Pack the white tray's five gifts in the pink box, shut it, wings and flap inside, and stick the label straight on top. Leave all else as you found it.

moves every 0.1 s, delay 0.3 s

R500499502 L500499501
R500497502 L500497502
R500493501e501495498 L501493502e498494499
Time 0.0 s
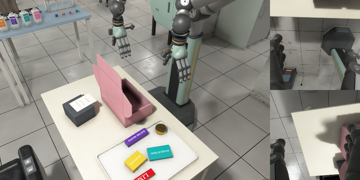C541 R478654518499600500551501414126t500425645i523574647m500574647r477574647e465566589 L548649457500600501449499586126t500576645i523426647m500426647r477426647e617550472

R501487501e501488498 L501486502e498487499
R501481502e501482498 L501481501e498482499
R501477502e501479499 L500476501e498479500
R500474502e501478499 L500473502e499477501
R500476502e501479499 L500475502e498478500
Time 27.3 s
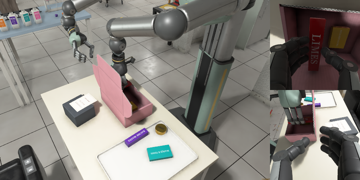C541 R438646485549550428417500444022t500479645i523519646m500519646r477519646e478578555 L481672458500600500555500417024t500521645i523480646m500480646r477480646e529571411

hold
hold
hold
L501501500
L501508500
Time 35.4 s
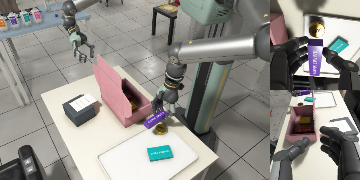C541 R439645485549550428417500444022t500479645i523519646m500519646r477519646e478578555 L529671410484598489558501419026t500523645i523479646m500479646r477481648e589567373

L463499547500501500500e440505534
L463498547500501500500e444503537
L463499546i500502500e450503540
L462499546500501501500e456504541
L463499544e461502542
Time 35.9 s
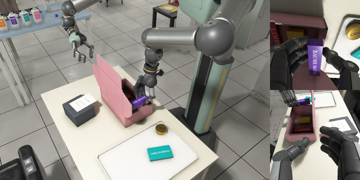C541 R438646485549550428417500444022t500479645i523519646m500519646r477519646e478578555 L509672436485598489557500418027t500523645i523478646m500479646r477481647e553569386

L472499534e470497536
L482499523e479492527
L493498511
hold
L501499499
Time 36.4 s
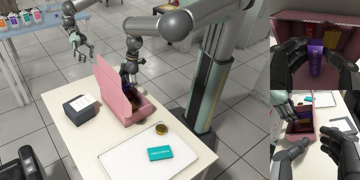C541 R438646485549550428417500444022t500479645i523519646m500519646r477519646e478578555 L491672458484598489556500417027t500523645i523478647m500479646r477481647e531570408

hold
L501501500500501500500
L501507500500503500500
L500515499500504500500
L500526499500504500500
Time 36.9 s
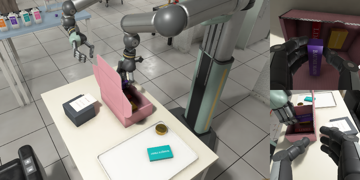C541 R438646485549550428417500444022t500479645i523519646m500519646r477519646e478578555 L488672462484598489556500417027t500523645i523478647m500479646r477481647e529568411

L500535499500504500500
L501535499
L501528500t500493498i500503499r500508498e499516507
L502519500500500501500t500492498m500502500
L502512500t500494498r500506498
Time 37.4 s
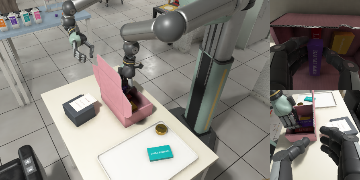C541 R438646485549550428417500444022t500479645i523519646m500519646r477519646e478578555 L487683462484598490551500414027t500523645i523478647m500479646r477481647e529575412

Lt500498499i500501500m500501500r500502499
Lt500501500i500499500m500499500r500499500
hold
Lt500501500i500498500m500498500r500499500
L501499500i500498500m500498500r500498500
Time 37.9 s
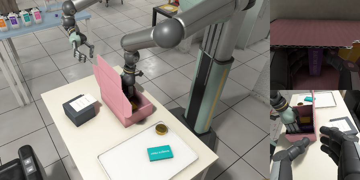C541 R438646485549550428417500444022t500479645i523519646m500519646r477519646e478578555 L487692462483598490550500413027t500524645i523479646m500479646r477481647e529580414

Lt500503500i500496500m500496500r500496500
Lt500505500r500496500
Lt500504500m500498500
Lt500501500r500496499
L502499499
Lm500499500
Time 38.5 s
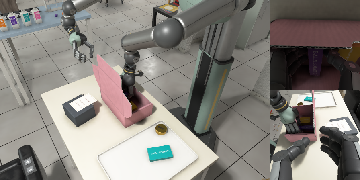C541 R438646485549550428417500444022t500479645i523519646m500519646r477519646e478578555 L487693462483598490550500413034t500527645i523475646m500475646r477477648e529580414

hold
hold
L501489500
L501476500t500502500i500498500m500498500r500499500
L503461495500501499500t500505500i500495500m500495500r500495500
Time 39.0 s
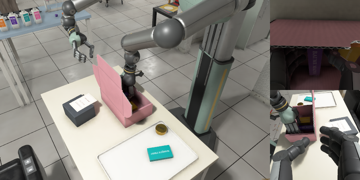C541 R438646485549550428417500444022t500479645i523519646m500519646r477519646e478578555 L487693461483598490550500413037t500528645i523474646m500474646r477473647e529580414

L507453486500503498500t500508500i500491500m500491500r500492500e508468480
L515464470501506497500t500511500i500489500m500489500r500489500e519470469
L523481454502508495500t500512500i500488500m500488500r500488500
L527493446503510494500t500512500i500489500m500489500r500489500
L527498444503510495500
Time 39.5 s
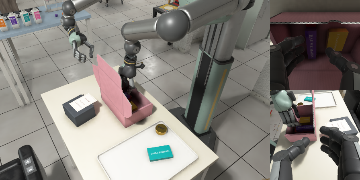C541 R438646485549550428417500444022t500479645i523519646m500519646r477519646e478578555 L489676457484598491547500412047t500533645i523468646m500468646r477468647e531571408

L527500445502510495500
L527499445501509495500e539491473
L526499446501507496500e537492479
L525500446501506497500e537496481
L526501445500504498500e537497483
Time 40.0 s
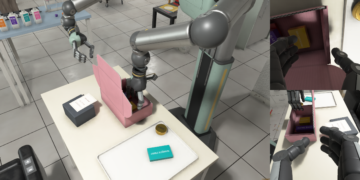C541 R438646485549550428417500444022t500479645i523519646m500519646r477519646e478578555 L503673428493600497530500405072t500546645i523456646m500456646r477456647e552564387

L526501445500503498500e535498487
L526500445500503498500
Re500501497 L525502447500503498500e532506492
L523507451
L521514459500502499500
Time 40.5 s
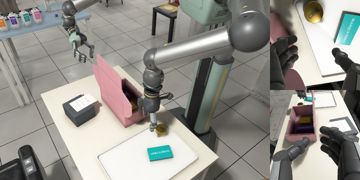C541 R438646485549550428417500444022t500479645i523519646m500519646r477519646e478578555 L516674397498600500522500402073t500546645i523456646m500455646r477456647e574561376

L512519475
L505520490499501499500
L502512498
L501503501
hold
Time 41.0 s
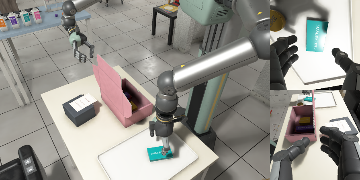C541 R438646485549550428417500444022t500479645i523519646m500519646r477519646e478578555 L525681376500600500518501402073t500546645i523456646m500455646r477456647e587565373

hold
hold
hold
L499499502
hold
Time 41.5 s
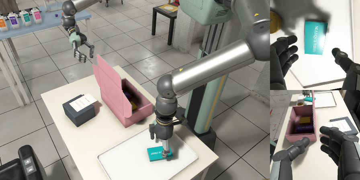C541 R438646485549550428417500444022t500479645i523519646m500519646r477519646e478578555 L525683376500600500518500402073t500546645i523456646m500455646r477456647e585566373

hold
L501498502
hold
hold
L501506501t500499500i500501500m500501500r500501500
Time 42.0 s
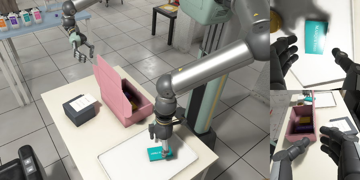C541 R438646485549550428417500444022t500479645i523519646m500519646r477519646e478578555 L525683376500600500518500402073t500546645i523456646m500455646r477456647e585566373

L501514501t500495500i500503500m500503500r500502500
L502522501500501500500t500499500i500501500m500501500r500501500
L501525500t500496500i500503500m500503500r500502500
L501522500t500499500i500502500m500502500
L501516501t500496500i500505500m500505500r500505500e494513503
